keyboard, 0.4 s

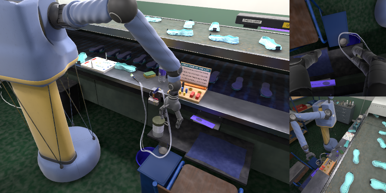R 172 812 954, -1 100 1, -65 -1 76, 100, tips 0 -62 177, 15 60 178, -15 60 178. Base. Camera 1562, 0 55 83, 100 -1 0

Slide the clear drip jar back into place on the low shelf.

> d1 x1 B 12 37 0.2
